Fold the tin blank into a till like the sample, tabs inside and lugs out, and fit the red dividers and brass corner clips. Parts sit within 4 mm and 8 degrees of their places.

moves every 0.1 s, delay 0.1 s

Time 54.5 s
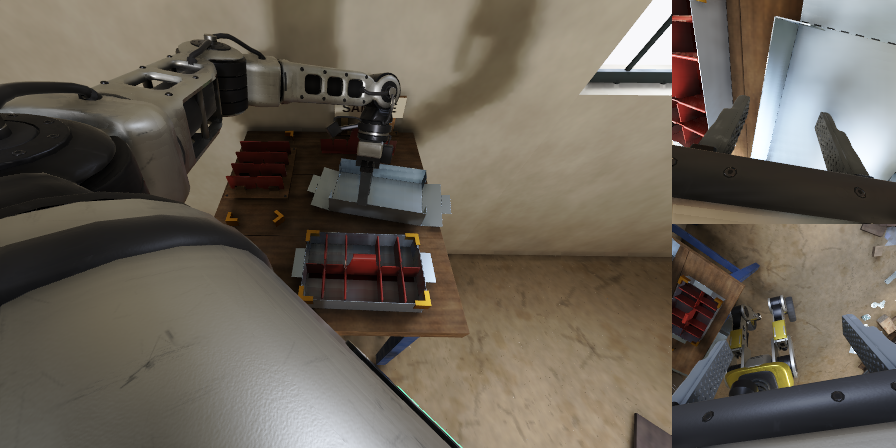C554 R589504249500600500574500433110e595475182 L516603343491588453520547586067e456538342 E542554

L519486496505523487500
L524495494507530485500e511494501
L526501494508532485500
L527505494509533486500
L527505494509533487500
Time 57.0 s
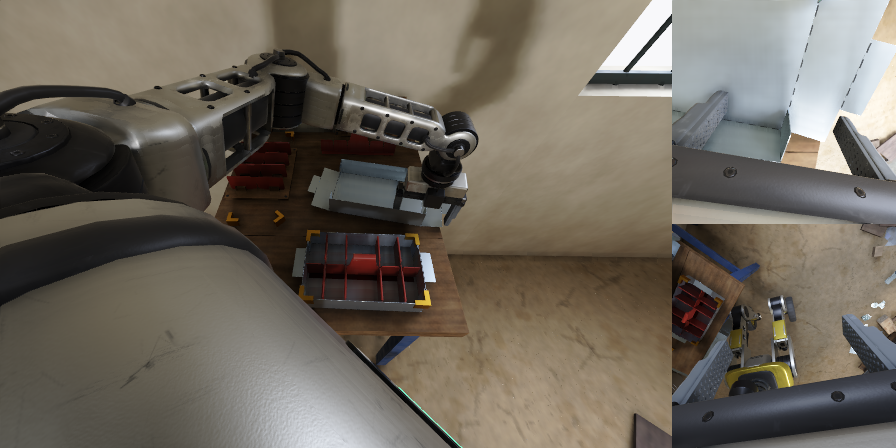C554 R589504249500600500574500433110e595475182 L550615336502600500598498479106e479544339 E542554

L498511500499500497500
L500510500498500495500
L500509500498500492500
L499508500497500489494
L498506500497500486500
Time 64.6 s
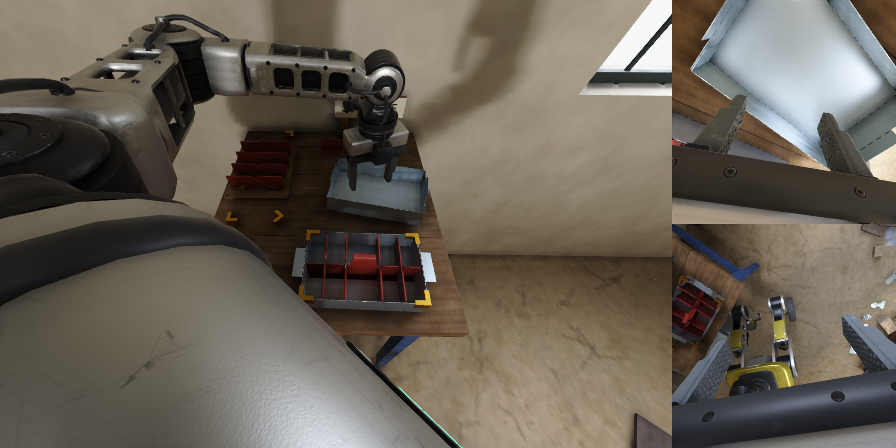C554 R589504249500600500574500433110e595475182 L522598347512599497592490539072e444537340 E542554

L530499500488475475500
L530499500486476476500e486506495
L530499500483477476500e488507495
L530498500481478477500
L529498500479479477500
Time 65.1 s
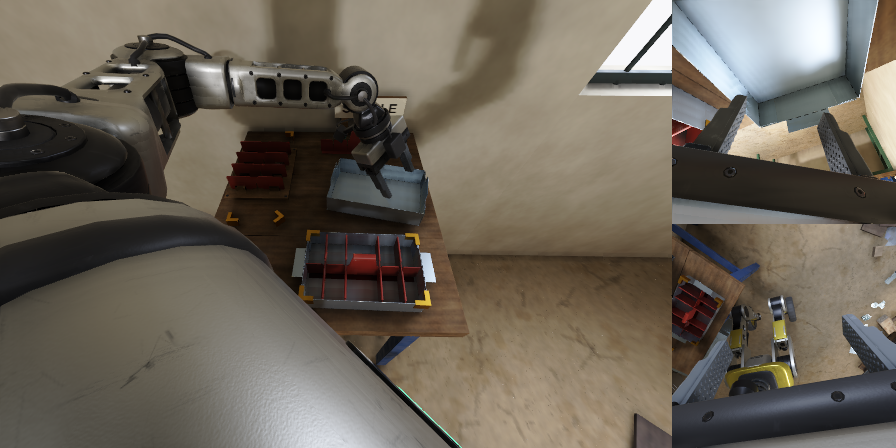C554 R589504249500600500574500433110e595475182 L538597347556582487556474578072e438541338 E542554

L528497501478481478500
L526497501477483480500
L524497501478486481500
L518497501482490485500
L512498501487494490500
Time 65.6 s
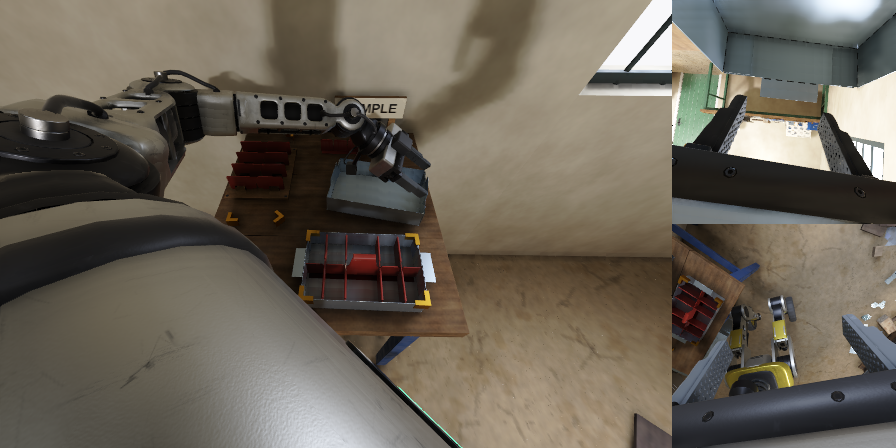C554 R589504249500600500574500433110e595475182 L551595348584550481525495597072e439551335 E542554

L507499500493497495500
L502500500498499498500
L500500500
hold
hold
hold
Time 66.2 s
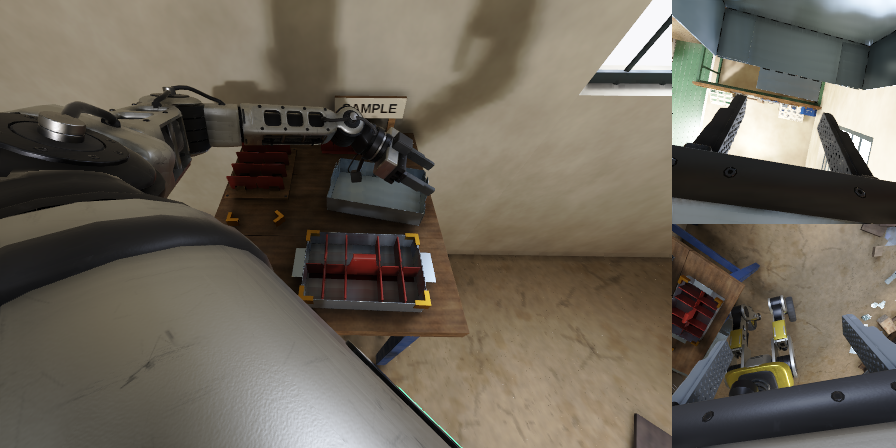C554 R589504249500600500574500433110e595475182 L553595348587545480522500598072e439554334 E542554

hold
L500500499
hold
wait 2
L501507500
L502514500
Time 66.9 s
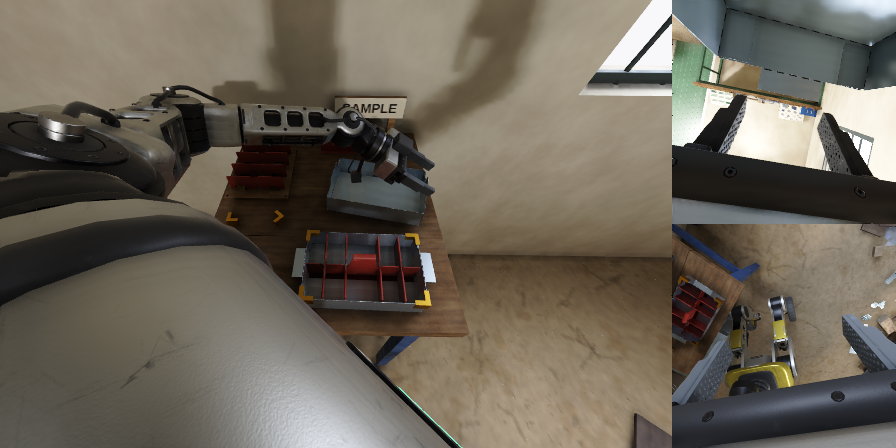C554 R589504249500600500574500433110e595475182 L553596348587545480522500598072e439554334 E542554

L502516499
L501512500
L500508499
hold
hold
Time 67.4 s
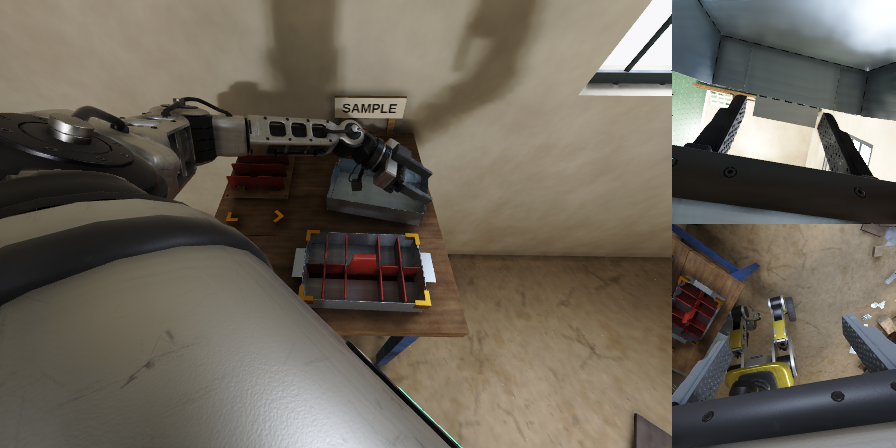C554 R589504249500600500574500433110e595475182 L554601347587545480522500598072e441557333 E542554

L500500500500500500468
hold
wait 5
L500500501
hold
L500500501
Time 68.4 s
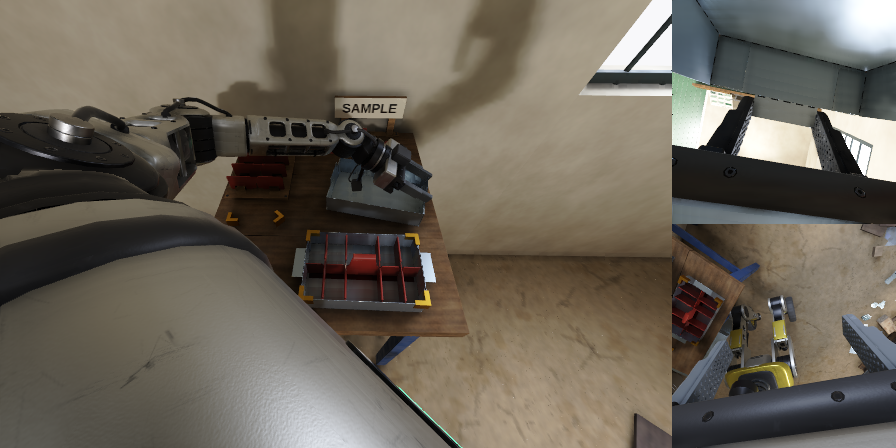C554 R589504249500600500574500433110e595475182 L554601347587545480522500598059e441558333 E542554

hold
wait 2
L502500499502500511500
L503501499505501523500
L503502499507501531500
L502503499508500535500
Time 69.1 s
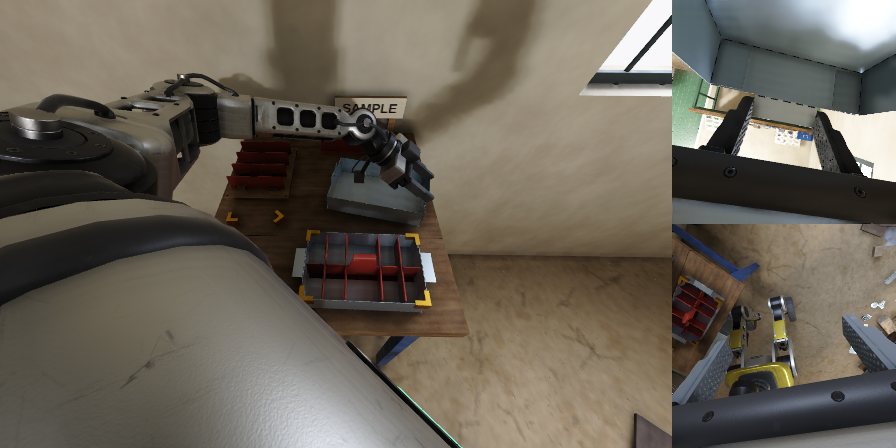C554 R589504249500600500574500433110e595475182 L555602347571568483523500597059e448547339 E542554

L502504500508499538500
L502504501509499540500
L501505501510499541500
L501505500510500541500
L500505499508500540500
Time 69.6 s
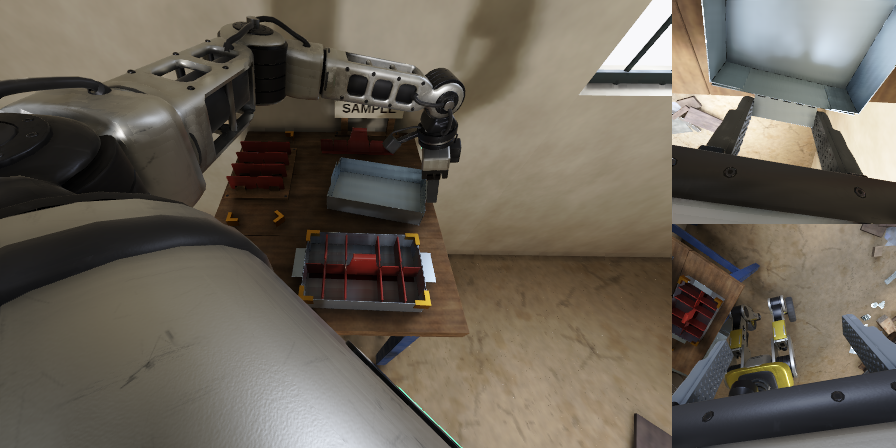C554 R589504249500600500574500433110e595475182 L555604348508600499522499598059e481534339 E542554

L500504498508500537500
L500504498507500531500
L501503498505501526500
L500502498503500517500
L500501497501500507500
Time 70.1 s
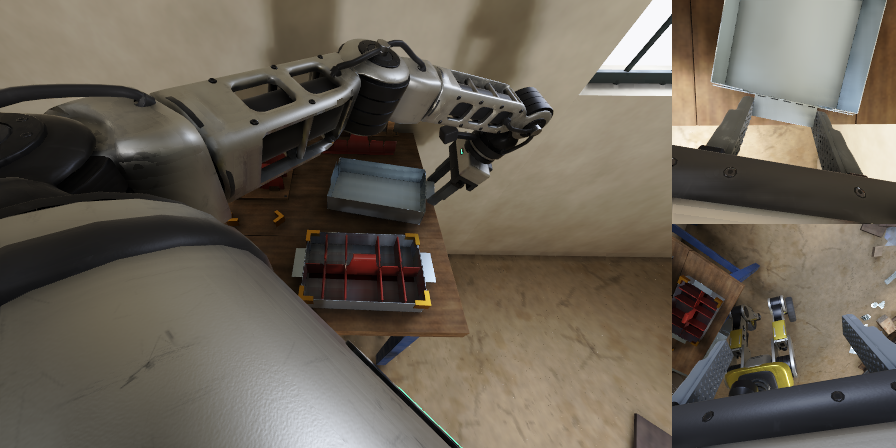C554 R589504249500600500574500433110e595475182 L555605347459591510522500598059e509536324 E542554

hold
hold
hold
hold
L500501499
L500502499
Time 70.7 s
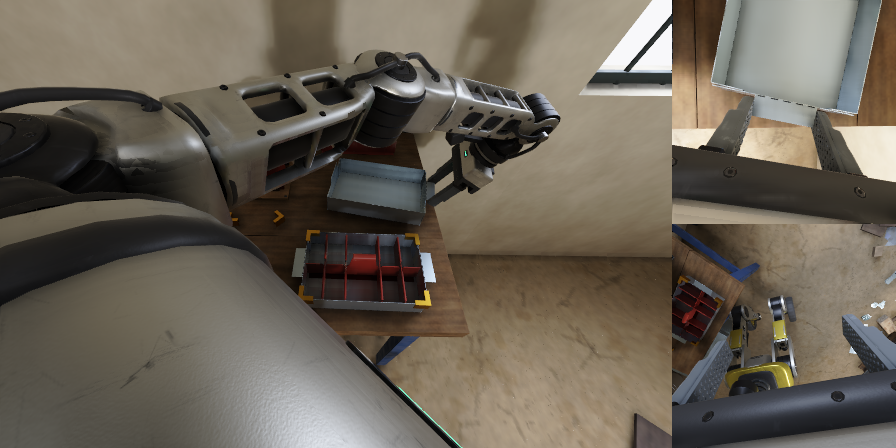C554 R589504249500600500574500433110e595475182 L555605347456589510522499598059e513537320 E542554

hold
L500501499
hold
hold
L500501499499500500513
hold
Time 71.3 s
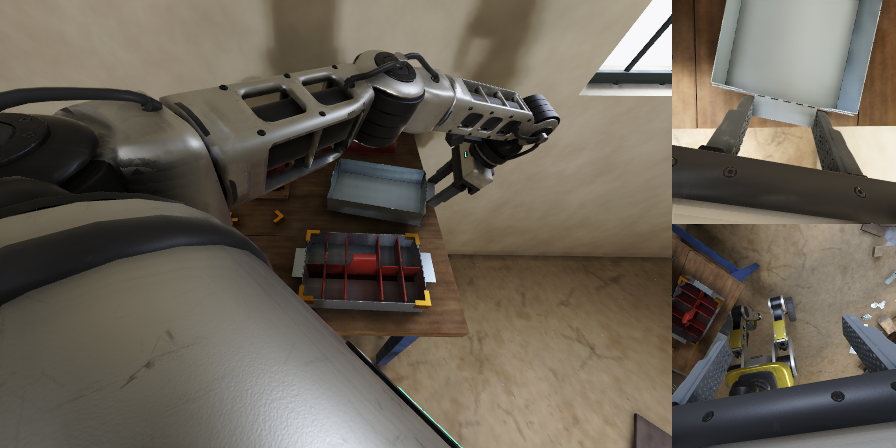C554 R589504249500600500574500433110e595475182 L555605347456589511522499598059e513537320 E542554

hold
hold
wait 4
L500499501
hold
L500499501
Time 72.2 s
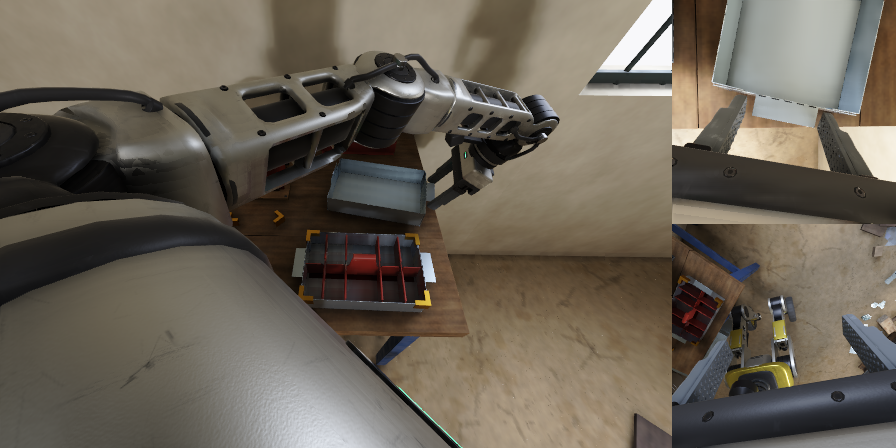C554 R589504249500600500574500433110e595475182 L555605347456589510522500598072e513538320 E542554

hold
hold
L494490501500500502500
L485481503501500504500
L467483508502500508500
L451491511502500512500
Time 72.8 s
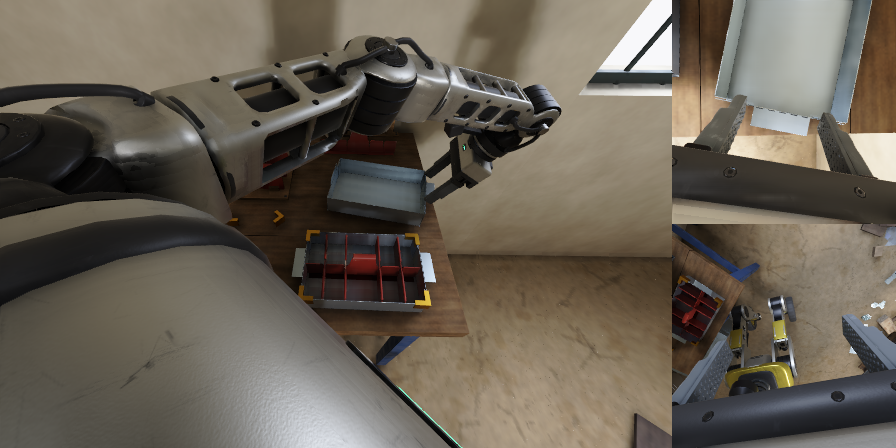C554 R589504249500600500574500433110e595475182 L551600348453588511522500598072e510535323 E542554

L441495514503500514500
L439494514503500515500e468489521
L439494514503500513500e467486519
Re499499500 L440494513502500511500e465483517
L443496513501499507500e461485515
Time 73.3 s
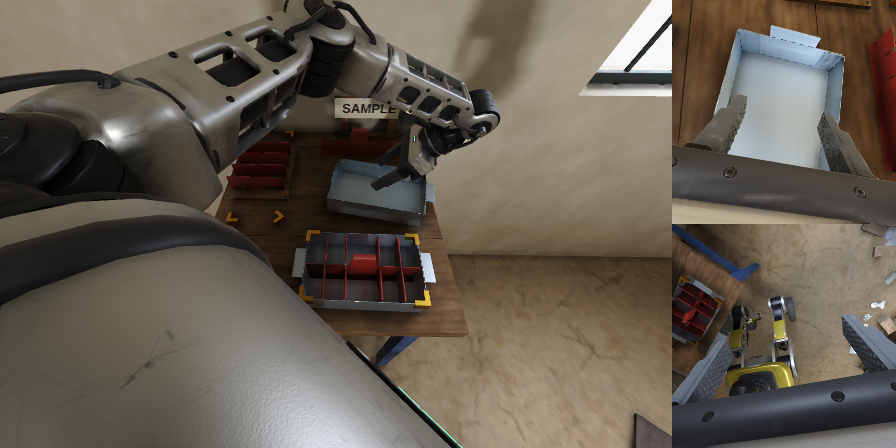C554 R589504249500600500574500433110e595475182 L520597355434573516523499597072e493529335 E542554

L449496512500499504500e460489513
Re501501501 L460497509e466492509
L472499506500500501500
L485500503
hold
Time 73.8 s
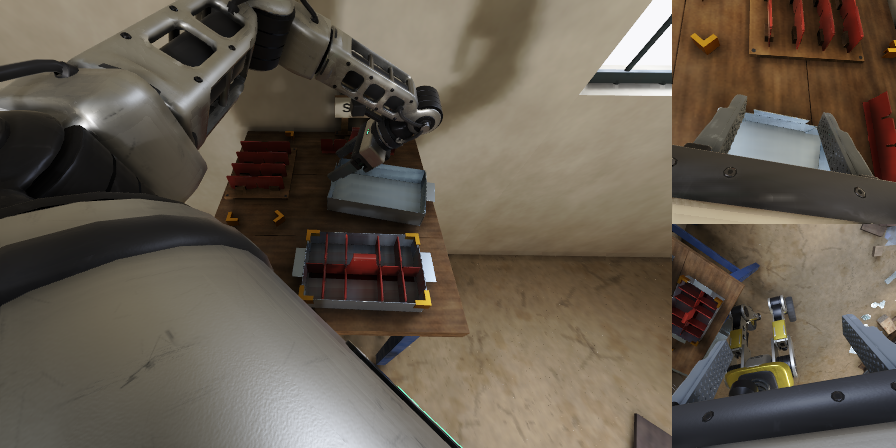C554 R589504249500600500574500433110e595475182 L498595360430570516522500598072e474523341 E542554

hold
hold
L500507500
L500513500
L499515500500499500500
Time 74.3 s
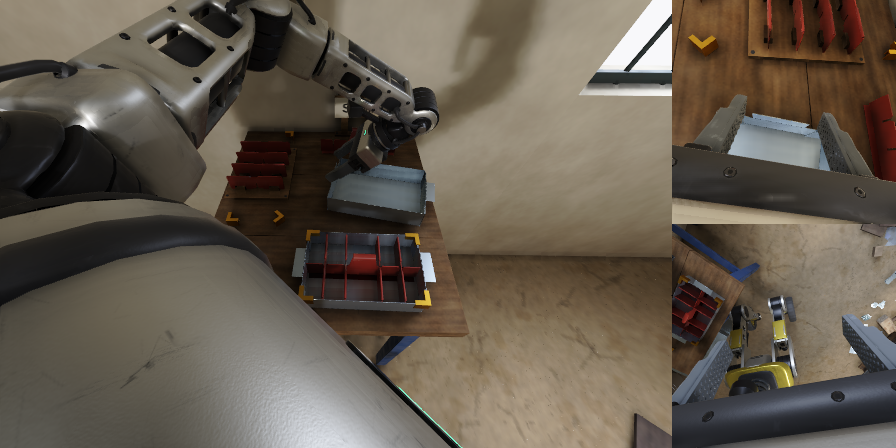C554 R589504249500600500574500433110e595475182 L498597360430570516522500598072e474524341 E542554

L499513500
L500508500
hold
hold
L500500500500500500468
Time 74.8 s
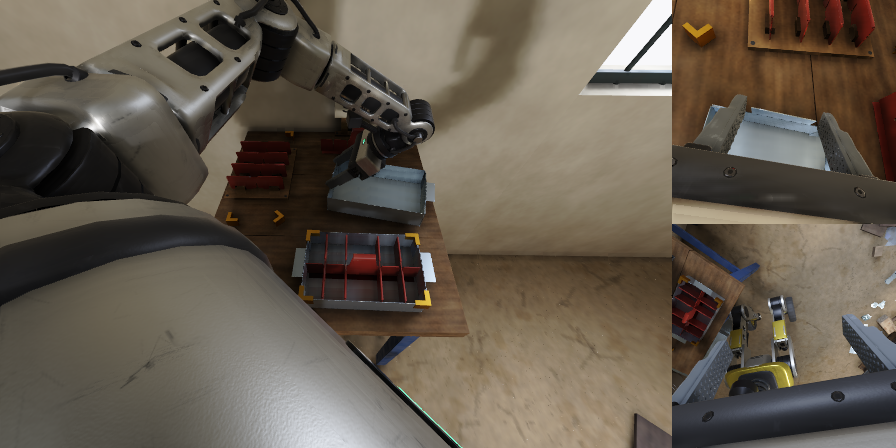C554 R589504249500600500574500433110e595475182 L498602360430570515521500598072e475527341 E542554

hold
hold
hold
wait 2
L499501500498500489500
L498501500495500477500
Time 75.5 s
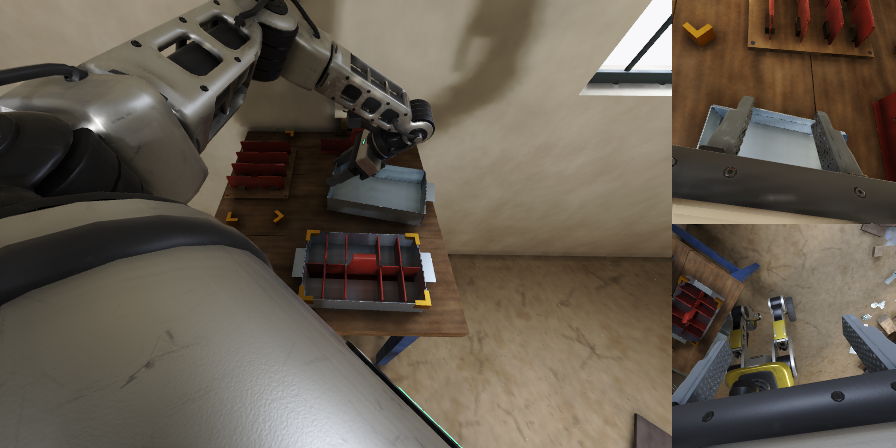C554 R589504249500600500574500433110e595475182 L498602360431570515521500598059e475527341 E542554

L497502500493500469500
L497503501492500465500
L498503501492500462500
L498504501491499460500
L498504500491499459500
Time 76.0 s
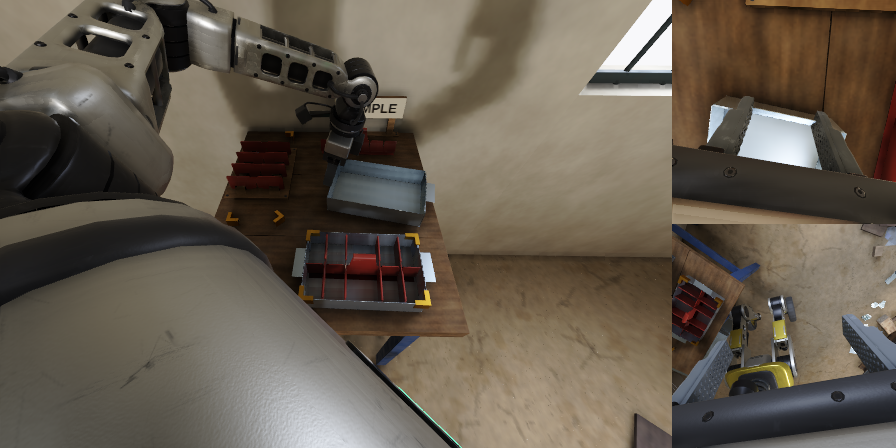C554 R589504249500600500574500433110e595475182 L497603360484599503522500598059e444524341 E542554

L499504499491500459500
L499504499491500461500
L499504500492500463500
L500503501493499467500
L500503502494499473500
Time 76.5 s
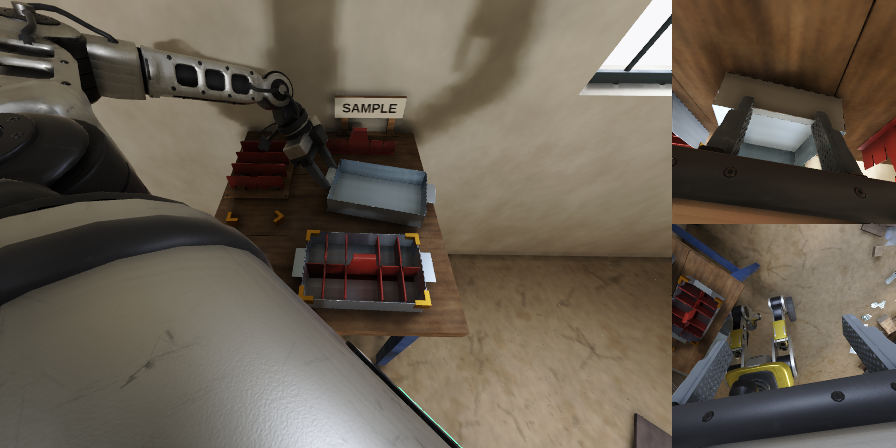C554 R589504249500600500574500433110e595475182 L497605360557581487522501598059e414530326 E542554

L500502502497499484500
hold
hold
hold
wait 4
L500501500501500500513
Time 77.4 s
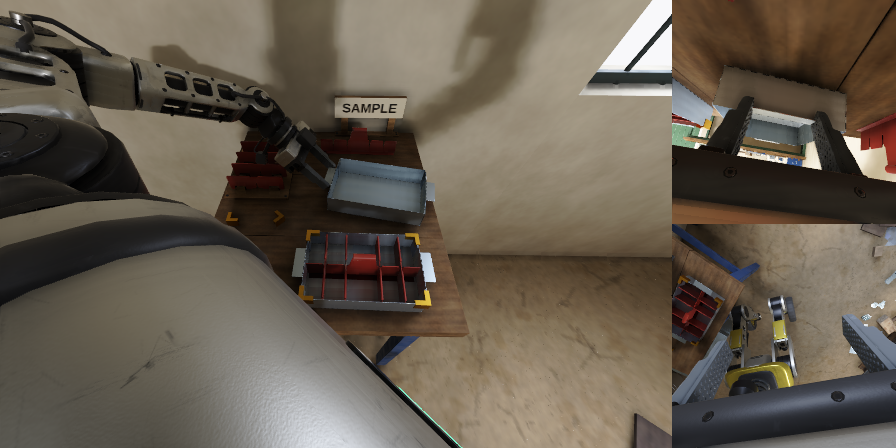C554 R589504249500600500574500433110e595475182 L497605360568572485521501598059e413530325 E542554

hold
hold
hold
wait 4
L500499500
hold
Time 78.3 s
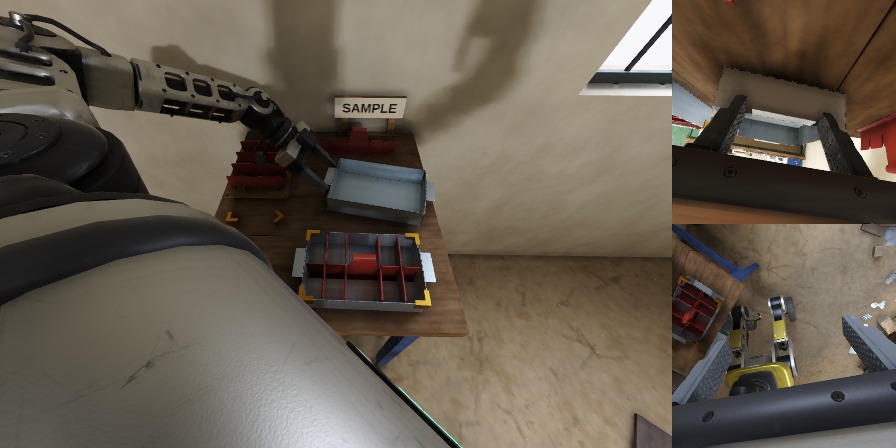C554 R589504249500600500574500433110e595475182 L496605360568572486521500598072e413530325 E542554

hold
hold
L501487503500500501500
L504475508500500504468
L513476523501498514500
Re500500500 L522484540502496524500e542492530
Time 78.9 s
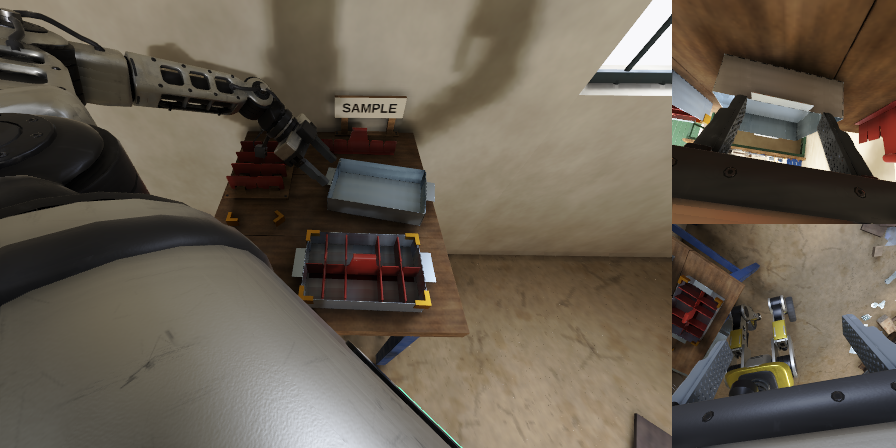C554 R589504249500600500574500433110e595475182 L497600362566573486521500598060e413530325 E542554

L528489551502494530500e564487538
L528490554504493531500e577483535
L525492549504493528500
L522491544505494525500
L518493536504495521500
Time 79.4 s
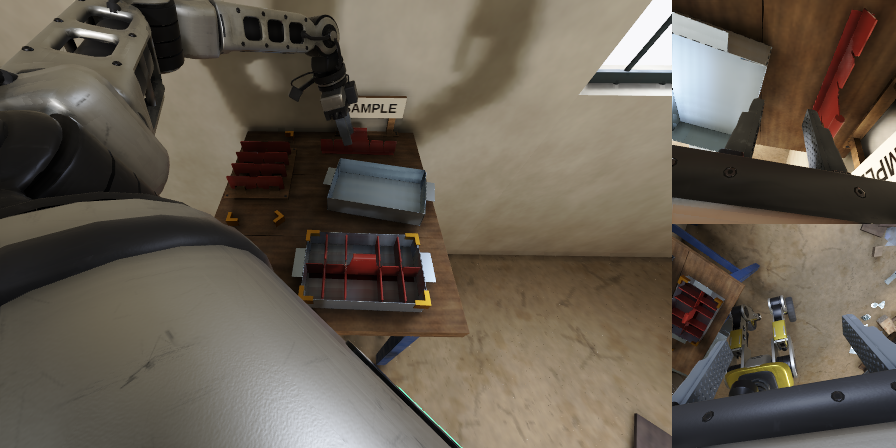C554 R589504249500600500574500433110e595475182 L511593388521598495509504600040e453523342 E542554

L515494529504496517500
L509497518503498511500
L504499507
hold
L500501501
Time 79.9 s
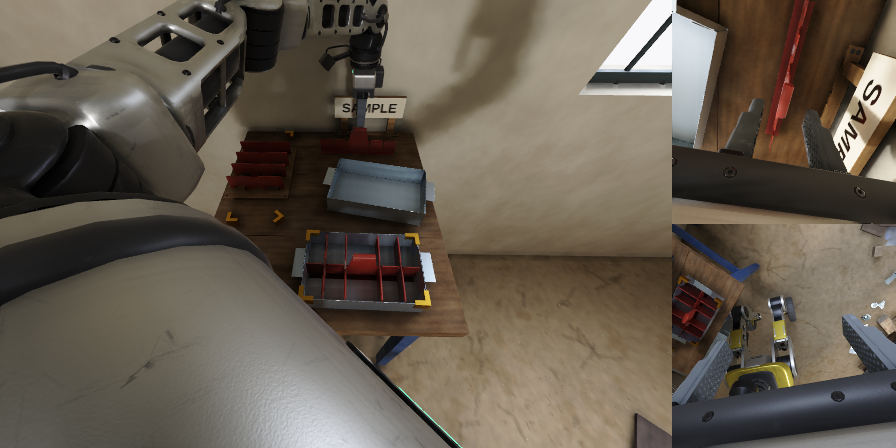C554 R589504249500600500574500433110e595475182 L516590398501600500504500600040e472524342 E542554

hold
hold
L500502500
L501511500
L501521500
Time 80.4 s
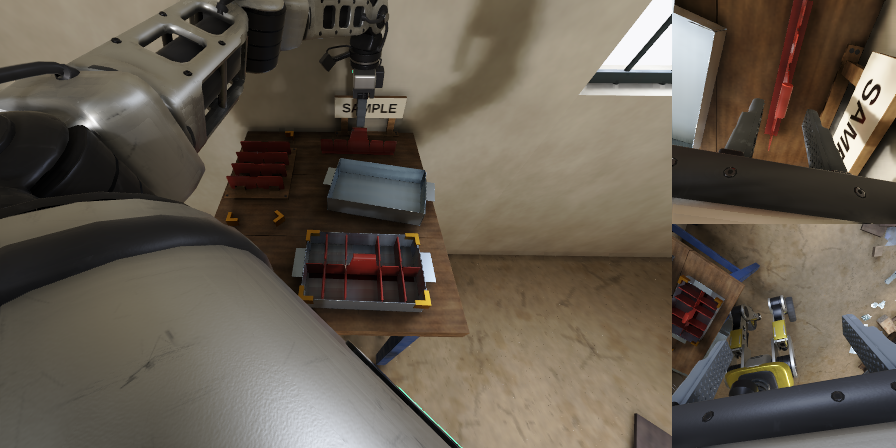C554 R589504249500600500574500433110e595475182 L516591399501600500504500600040e473525342 E542554

L501524499
L501520500
L500512500
hold
hold
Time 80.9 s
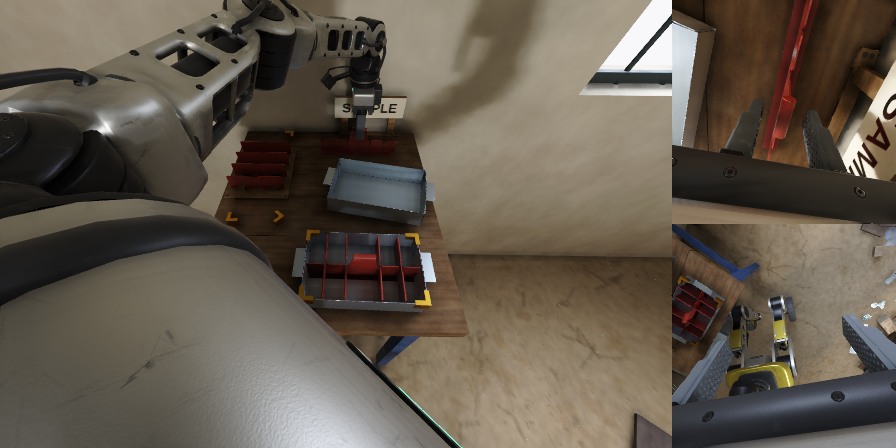C554 R589504249500600500574500433110e595475182 L516601398501600500504500600040e475530341 E542554

hold
L500500500500500501460
hold
hold
hold
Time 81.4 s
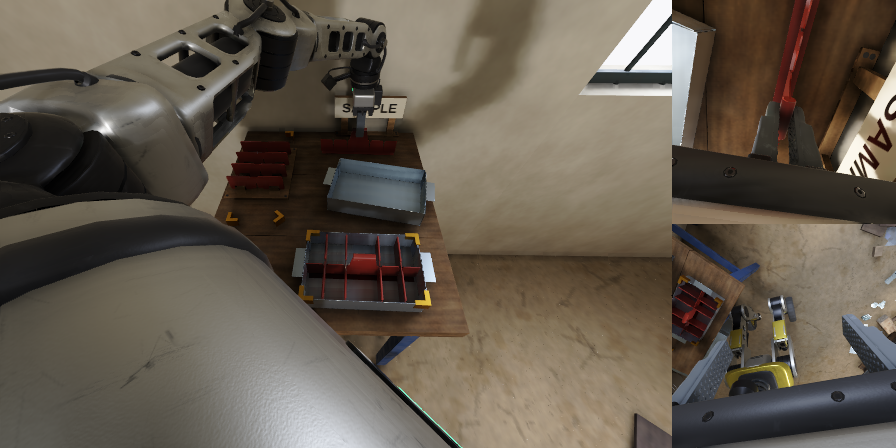C554 R589504249500600500574500433110e595475182 L516600398500600500504500600011e475530341 E542554

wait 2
L500488500
L500474499
L501462492500501500500
L502461482500502500500
L504473467500504500500
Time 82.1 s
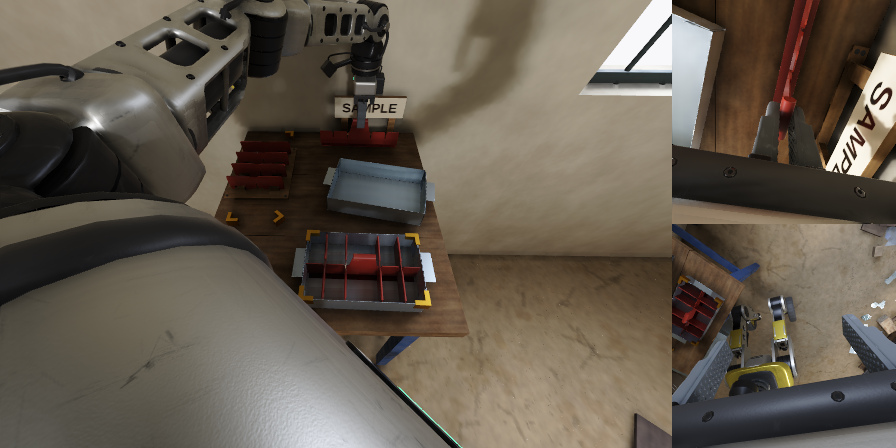C554 R589504249500600500574500433110e595475182 L517589396500600500505500600011e469521342 E542554

L505489454500505500500
L506498446499506500500e470486498
L507500444499507500500e479489498
L507501446499507500500e484493498
L506502450499506500500e489495498
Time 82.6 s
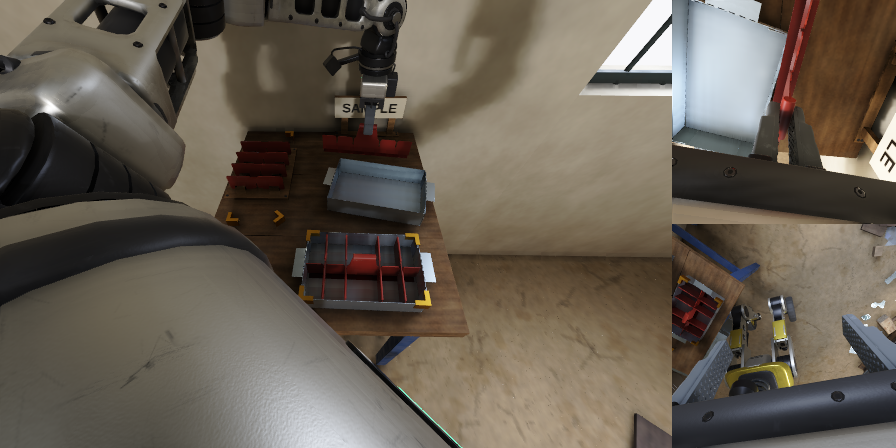C554 R589504249500600500574500433110e595475182 L520584371500600501515499599011e455514341 E542554

L505501459499504500500
L504501470499503500500
L503500483
hold
hold
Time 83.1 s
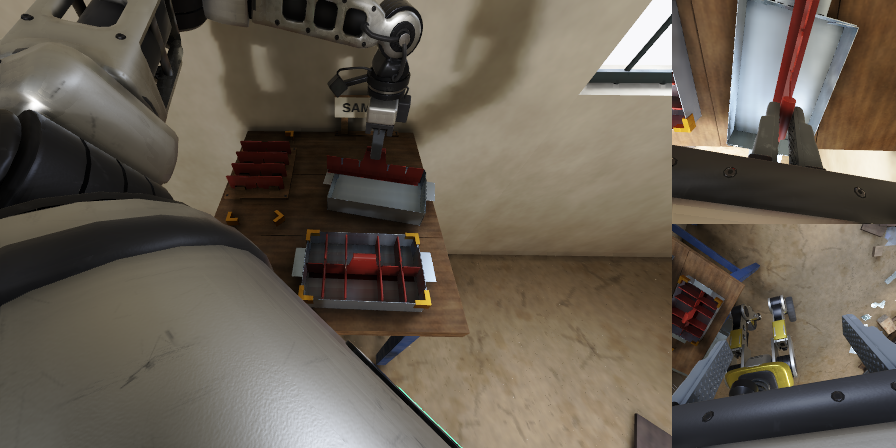C554 R589504249500600500574500433110e595475182 L522584355500600500521500598011e453513341 E542554

hold
L507504498501501503500
L514508497501501505500
L512511497501500504500
L506511499501500502500
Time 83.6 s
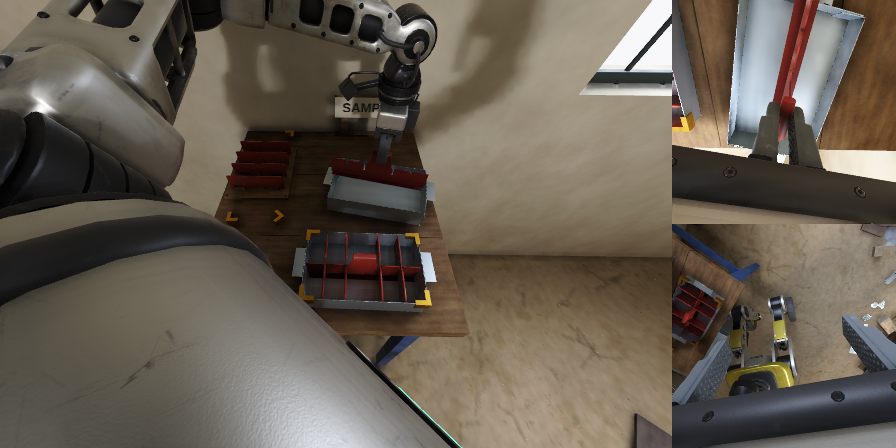C554 R589504249500600500574500433110e595475182 L526587354495600501522500598011e459513341 E542554

L504508499
L505504499500500500500
L503504500499500498500
L500507501499500495500
L498511501499500495500
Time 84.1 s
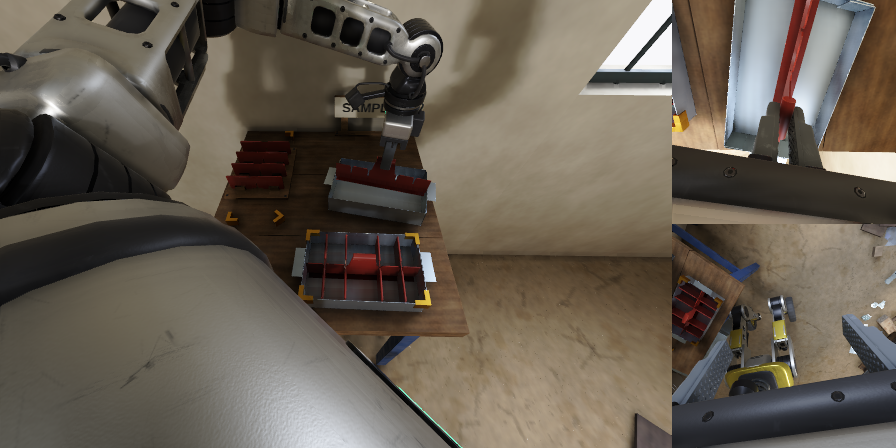C554 R589504249500600500574500433110e595475182 L527590354496600501522500598011e461514342 E542554

L498514500
L498516500500500499500
L499517500
L499515500
L500511500
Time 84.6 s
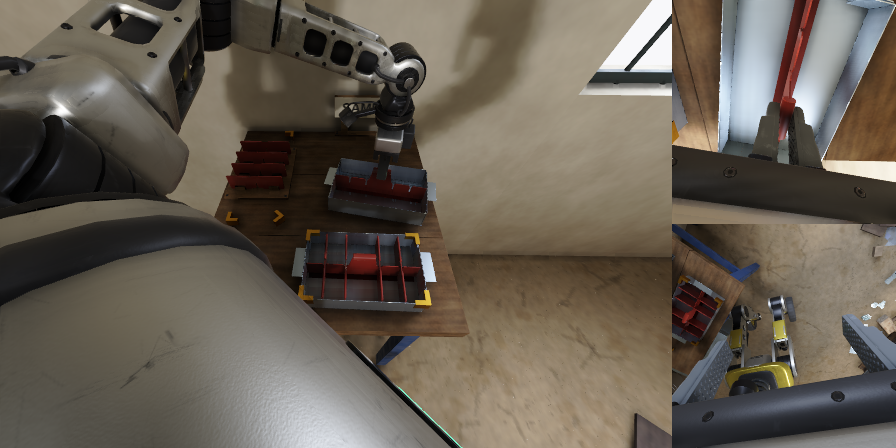C554 R589504249500600500574500433110e595475182 L526599354500600500522500598011e460519342 E542554

L500506500
hold
hold
L500501500500500500517
hold
hold
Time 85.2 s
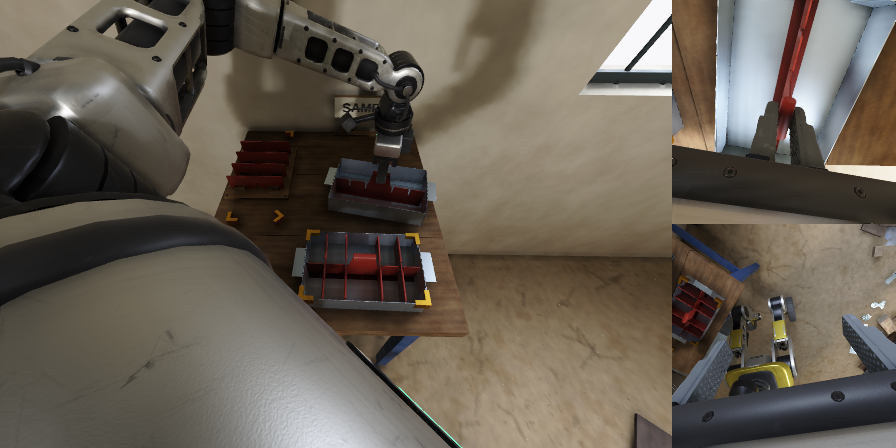C554 R589504249500600500574500433110e595475182 L526600354500600500522500598028e460520342 E542554

hold
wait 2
L498486500
L492474500
L474477502e470487496
L453488503
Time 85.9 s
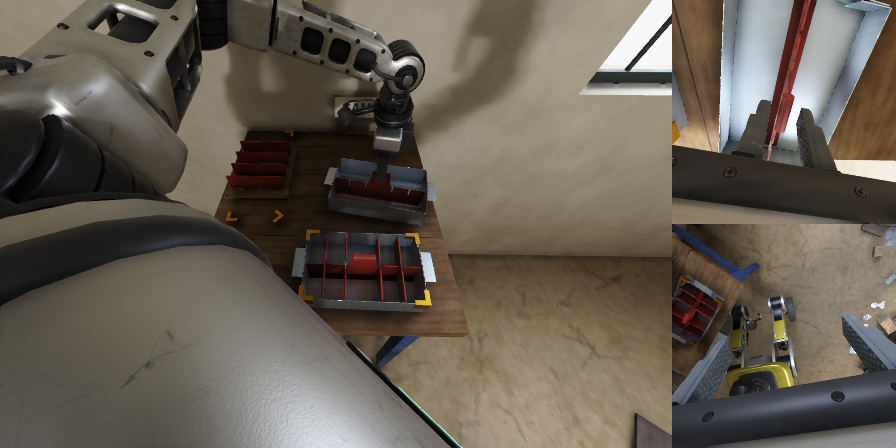C554 R589504249500600500574500433110e595475182 L525595354500600500522500598028e457517342 E542554

L441495504499498500500
L437499504499497500500
L437501504500495501500
L437501504500494501500
L437500504500493501500
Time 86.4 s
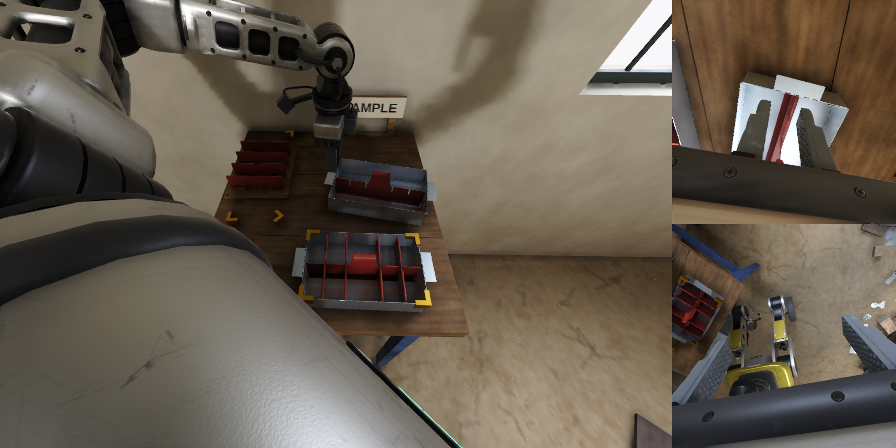C554 R589504249500600500574500433110e595475182 L492592356501600500516500599028e422521332 E542554

L437500505500492501500
L440501504500492501500
L446504504500492500500
L463512503500495500500
L480518502500497501500
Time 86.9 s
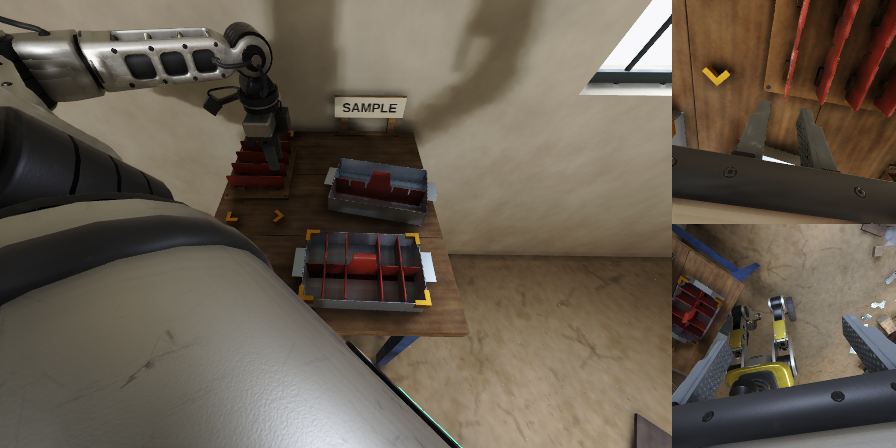C554 R589503249500600500574500433110e595475182 L462593358501600500502500600028e403532315 E542554

L493513501
hold
hold
hold
L501511500
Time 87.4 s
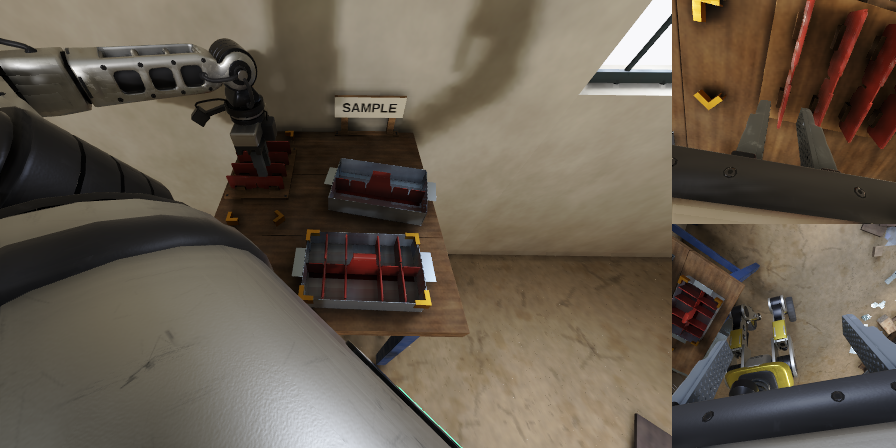C554 R589504249500600500574500433110e595475182 L459597358500600500501500600028e402532314 E542554

L501521501
L500525501
L500521500
L500512500
hold
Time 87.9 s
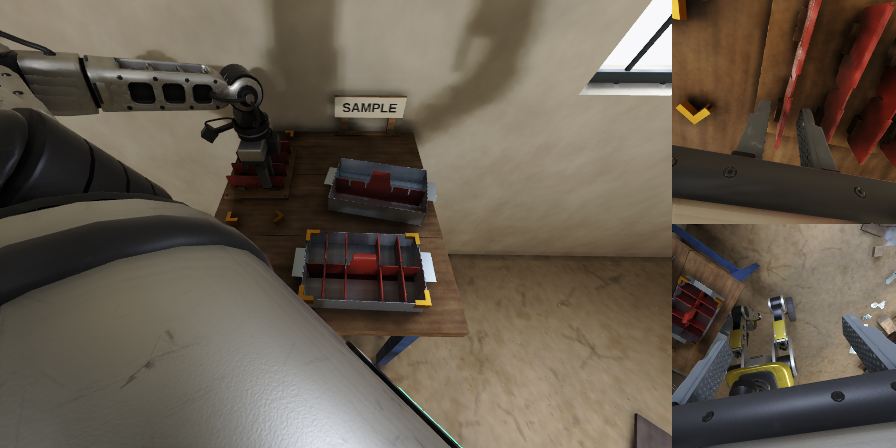C554 R589503249500600500574500433110e595475182 L459607358500600500501500600028e404531316 E542554

hold
L500500500500500500472
hold
hold
hold
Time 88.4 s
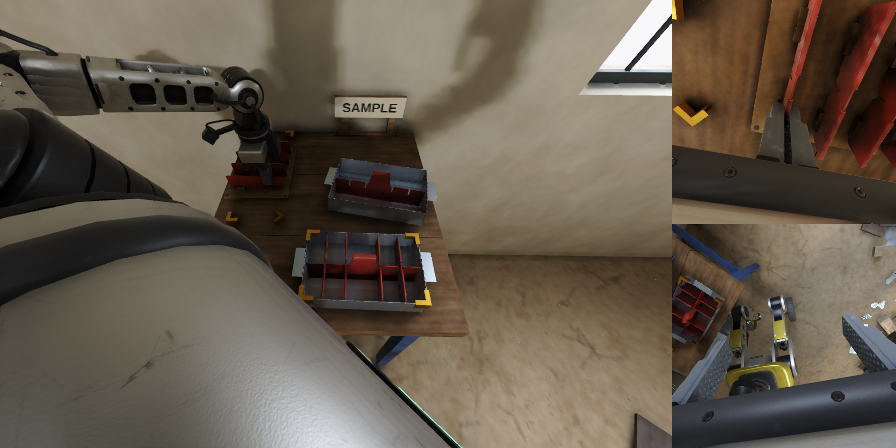C554 R589504249500600500574500433110e595475182 L459607358500600500501500600003e404531316 E542554

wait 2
L500485499
L501470499500501500500
L506456499500504500500
L515452497499509500500
L534465494499521500500
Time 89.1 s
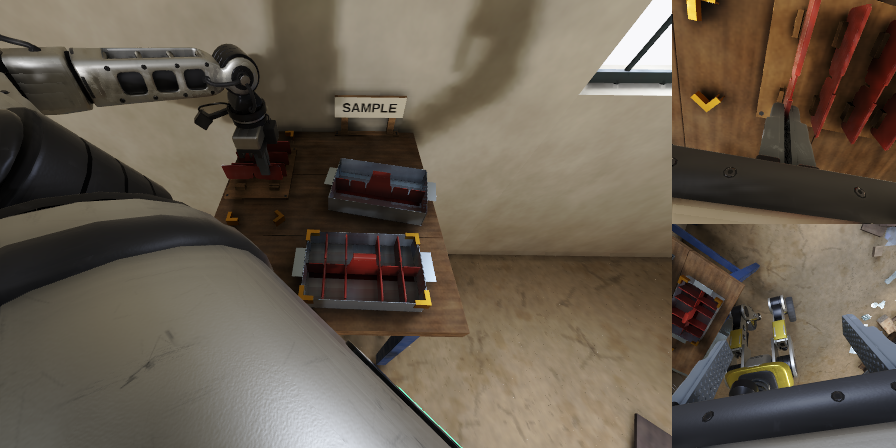C554 R589503249500600500574500433110e595475182 L461593358501600501505499600003e403531315 E542554

L553483490500532500500
L562495488500538501500
L563499487500539500500
L563500487500539499500e550482532
L563500487500539499500e554481528
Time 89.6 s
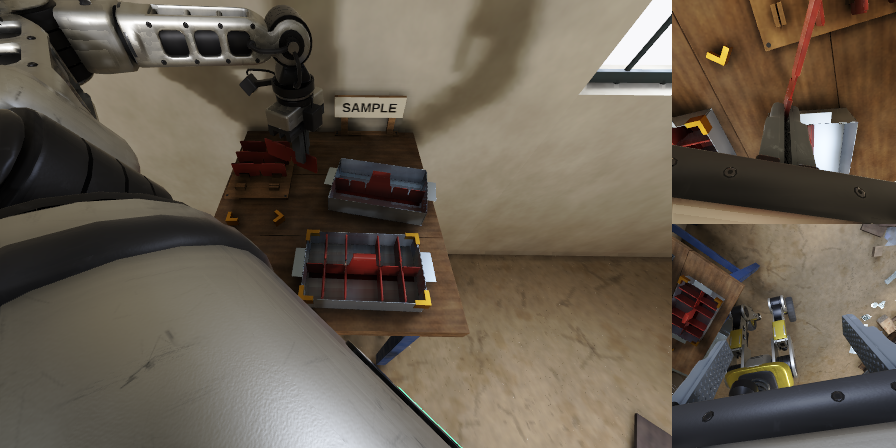C554 R589504249500600500574500433110e595475182 L486586353500600500556500583003e418524329 E542554

L563499488500539499500
L563499488500538499500
L563500487500538500500
L562501488500538500500
L559504488500537499500
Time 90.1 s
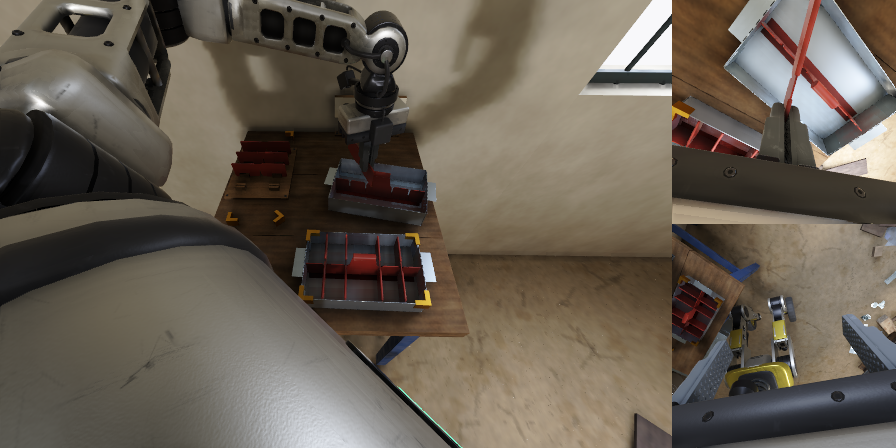C554 R589504249500600500574500433110e595475182 L523587346499600500598501519003e456517342 E542554

L552509490500532499500
L534517494501521499500e536505498
L515521498501510499500
L503515500
L500506500
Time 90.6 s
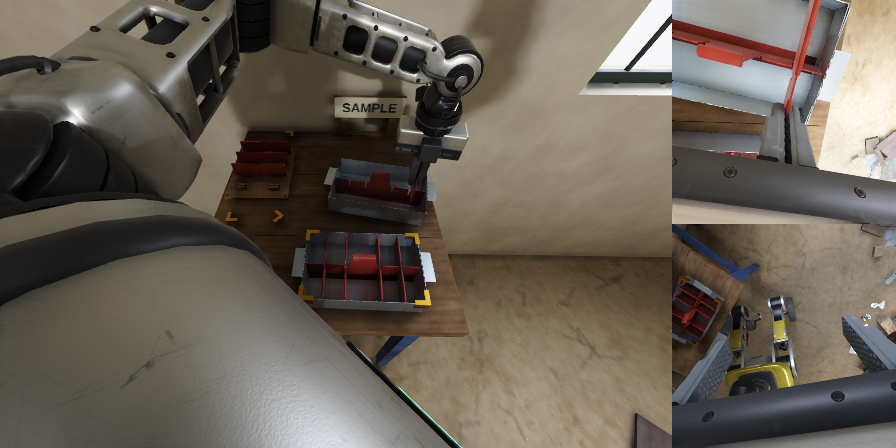C554 R589504249500600500574500433110e595475182 L541594342500600500598500478003e472520341 E542554

L500501501500500500500
hold
hold
L500505500
L501511501
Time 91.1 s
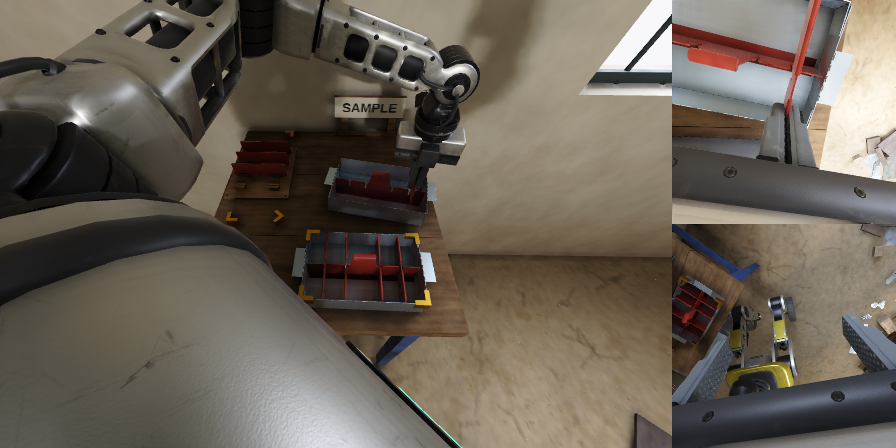C554 R589504249500600500574500433110e595475182 L542594342500600500598500478003e472520341 E542554

L501514501
L500513500
L500513500
L500514500
L500516500
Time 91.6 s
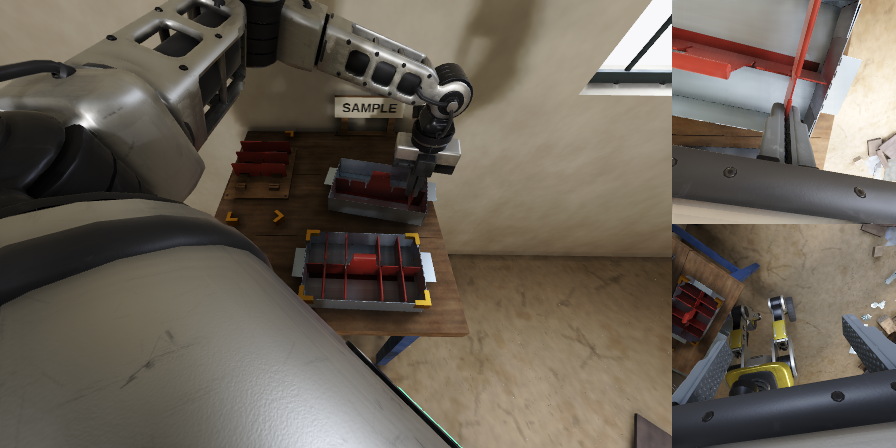C554 R589504249500600500574500433110e595475182 L542601342500600500598500478003e473523341 E542554

L500518500
L500516499
L500511500
L500506500
hold
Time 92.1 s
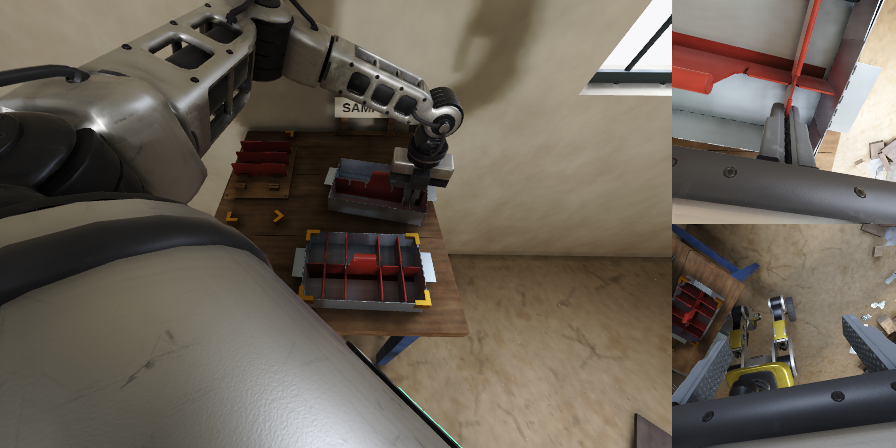C554 R589504249500600500574500433110e595475182 L542609342500600500598500478003e475527341 E542554

hold
L500501500500500500519
hold
hold
hold
